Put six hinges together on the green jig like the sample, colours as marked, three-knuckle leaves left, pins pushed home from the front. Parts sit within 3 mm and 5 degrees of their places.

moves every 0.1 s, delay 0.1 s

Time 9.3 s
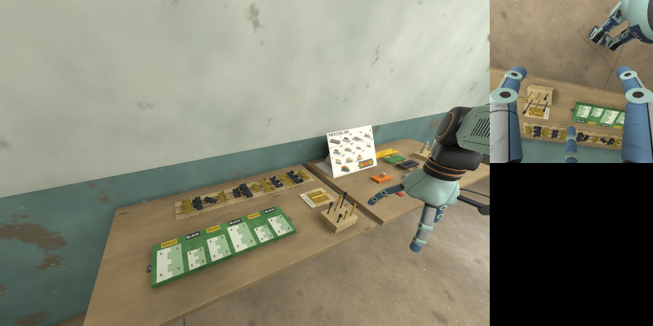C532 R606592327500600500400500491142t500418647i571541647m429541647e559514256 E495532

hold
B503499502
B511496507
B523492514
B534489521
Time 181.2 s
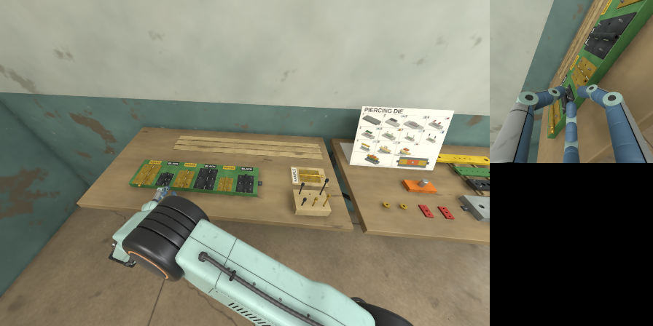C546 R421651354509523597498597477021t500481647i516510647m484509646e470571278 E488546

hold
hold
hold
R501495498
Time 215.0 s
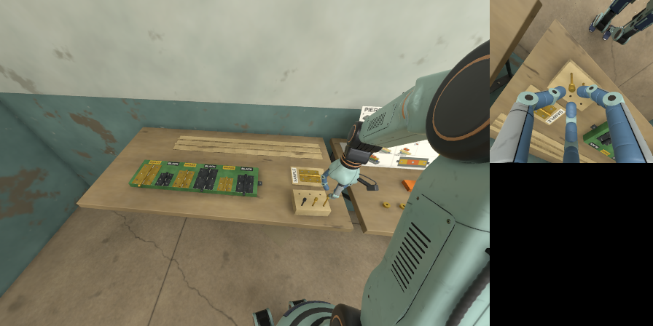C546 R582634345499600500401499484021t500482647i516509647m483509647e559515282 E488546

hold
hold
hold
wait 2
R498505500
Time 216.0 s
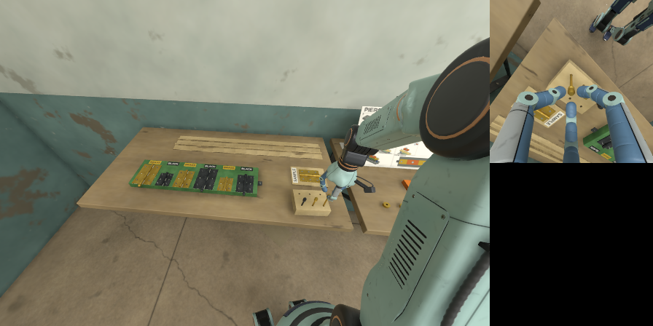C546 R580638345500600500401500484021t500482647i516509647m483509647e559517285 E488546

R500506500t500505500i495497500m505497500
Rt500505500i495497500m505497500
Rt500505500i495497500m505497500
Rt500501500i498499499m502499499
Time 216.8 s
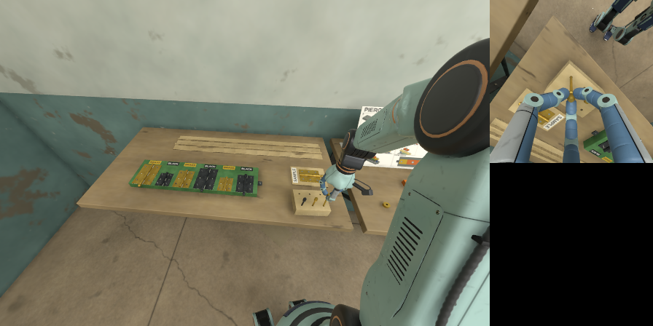C546 R580641345500600500401500484007t500488646i510506646m490506646e559518286 E488546

R500497500i475485481
R500495500
R500491500
R500486500
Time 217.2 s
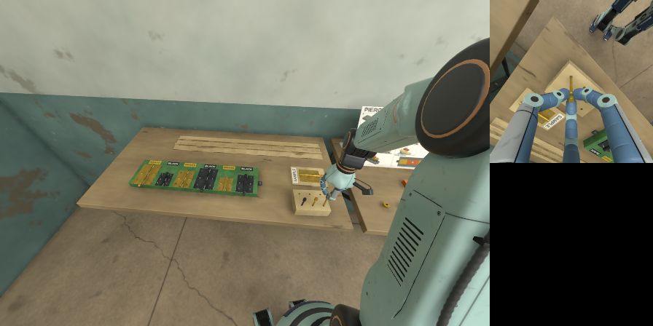C546 R580639345500600500401500484006t500489646i509506646m490506646e559517285 E488546

R500481500
R500477500
R500477500
R500485500
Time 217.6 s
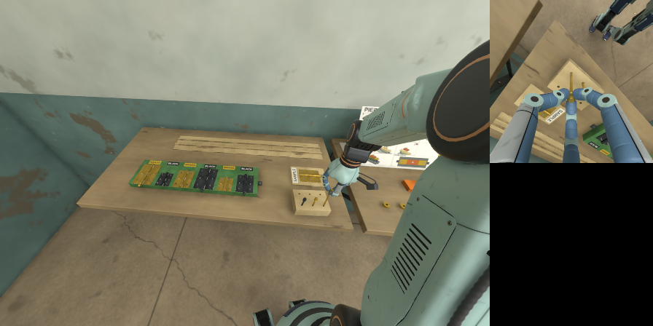C546 R581630345500600500401500484006t500489646i509506646m490506646e557514279 E488546

hold
hold
hold
R499497495
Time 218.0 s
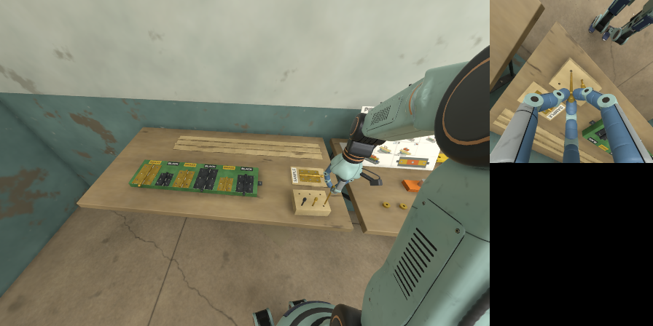C546 R581628345500600500401500484006t500489646i509506646m490506646e557514279 E488546

R497492490
R491487483498498499500i476485482
R483486477495496497500
R468489477491494495500
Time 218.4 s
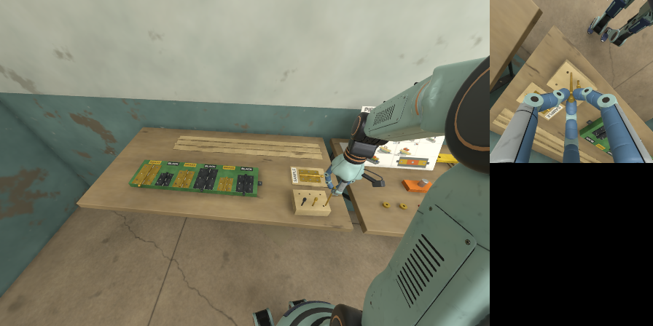C546 R578624340501600498402501482006t500489646i509506646m490506646e554511272 E488546

R454494481488492493500
R442503488487489490500
R435510493486487487500
R433514497487485483500
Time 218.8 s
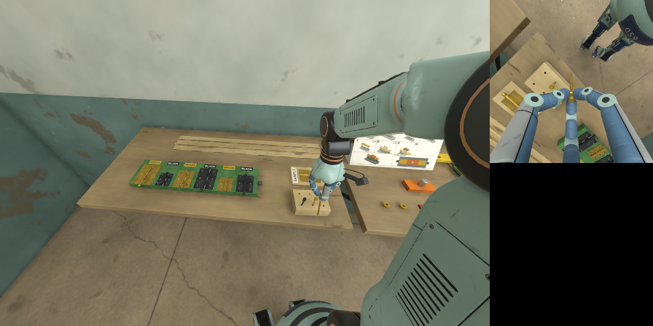C546 R557623332515597483406509468006t500489646i510506646m490506646e547512274 E488546

R431516498490483480500
R432517498494482477500
R432516497498481476500
R431516496504479475500
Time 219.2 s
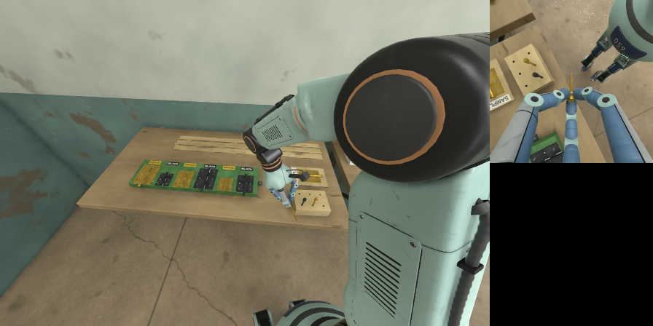C546 R529629330551584480424532443006t500489646i510506646m490506646e527522287 E488546

R432517494509477476500
R433517493514475478500
R433517493519473480500
R435517494523472484500
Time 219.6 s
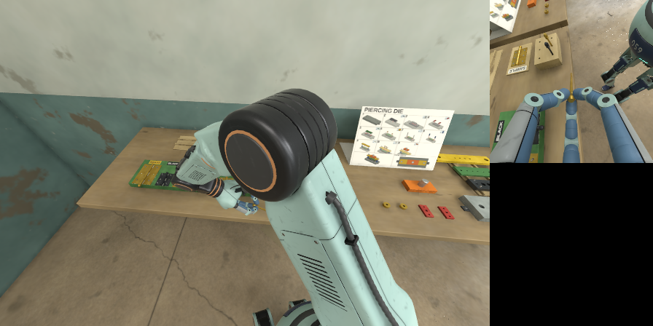C546 R501636329578560515464563431006t500489646i510506646m490506646e498537286 E488546

R437517494525471488500
R437517494527469493500
R437516494527468498500
R439516495525468502500
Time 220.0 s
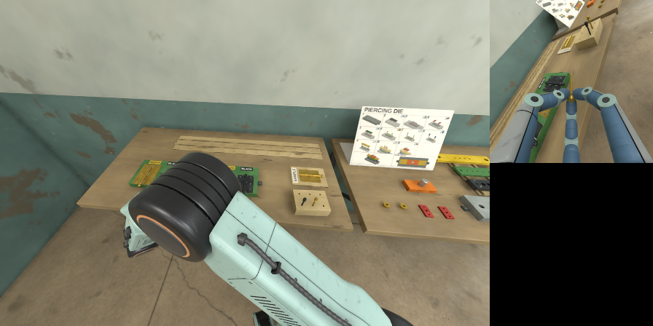C546 R473642328568533566502589454006t500489646i510506646m490506646e477552274 E488546

R438517496524468505500
R439517497521470508500
R439518498518471510500
R443521499513478508500
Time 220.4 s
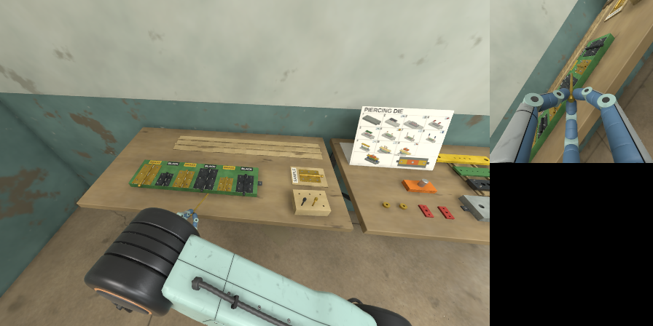C546 R444648327528509596506599489006t500489646i510506646m490506646e466568265 E488546

R448525501508486505500
R461528503504493503500t500520487i477484482m524485482
R475528504501497501500
R488523504
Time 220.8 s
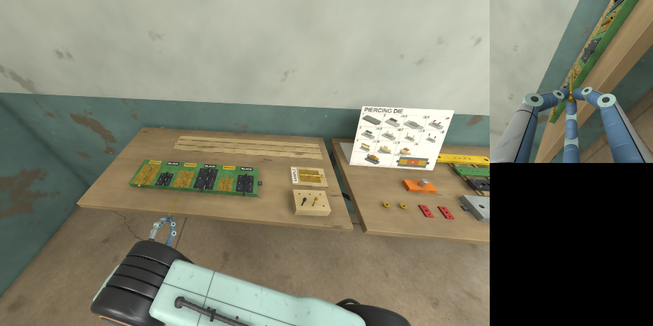C546 R424659326511499599500600501006t500489646i510505646m490506646e461587263 E488546

R496516504
R500508503
R501503502
hold
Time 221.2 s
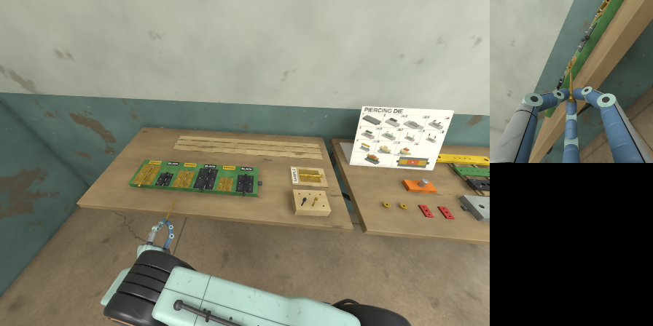C546 R421665327510499599500600501006t500489646i510505646m490506646e460591263 E488546

hold
hold
hold
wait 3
R500499506
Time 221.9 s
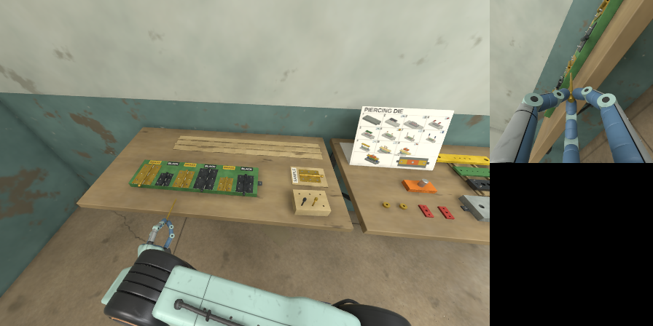C546 R421665327510500599500600500006t500489646i510505646m490506646e460591263 E488546

R501498512
R501497518
R501497521
R501497520
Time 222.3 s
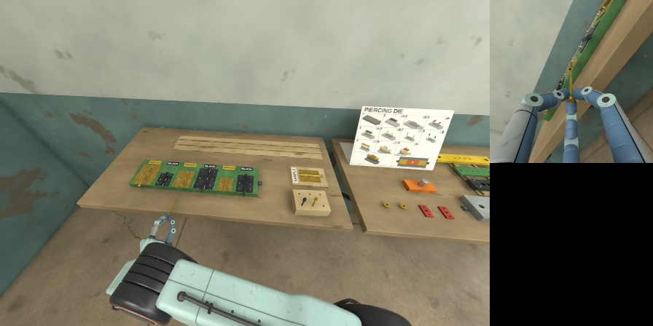C546 R422664334510500599500600500006t500489646i510505646m490506646e461591267 E488546

R501497518t500520488i476486482
R501498514
R501500510
R500501507
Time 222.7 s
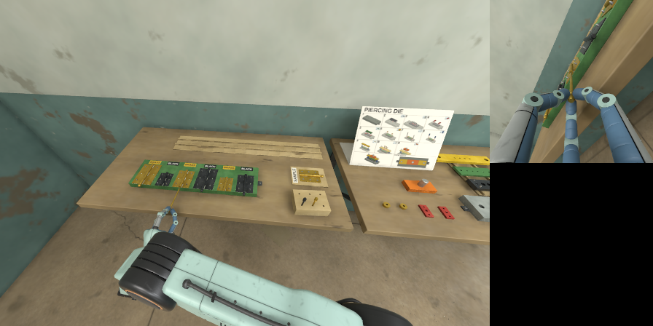C546 R422663340510500599500600500006t500489646i510506646m490506646e463591271 E488546

R499501506
R499500505
R500500505
R500501505
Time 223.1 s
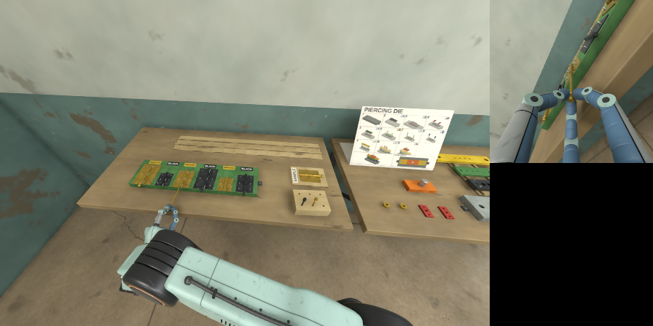C546 R422663343510500599500600500006t500489646i510506646m490506646e463591272 E488546

R500501505
R500500503
hold
hold
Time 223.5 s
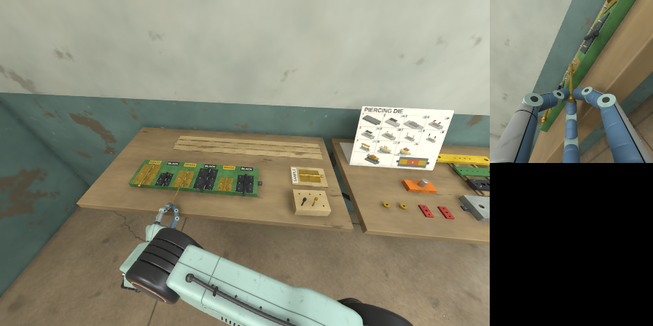C546 R422664344510500599500600500006t500489646i510506646m490506646e463592273 E488546

R501499503
R502499507
R503498510498500500500
R503498513495500501500
R503498518492500501500
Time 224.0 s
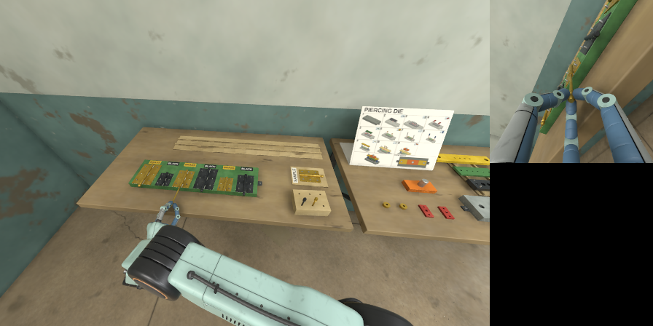C546 R423663347510502599500600498006t500489646i510506646m490506646e464589276 E488546

R503498523490500501500
R503498525489500501500
R503499525489500501500
R502500526492499501500
